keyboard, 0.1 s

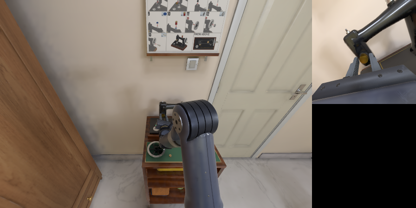R 53 479 598, -2 0 100, 95 30 2, 33. Base. Head 0 32. Camera 644, 0 53 85, 100 0 0

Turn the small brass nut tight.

> r1 l12
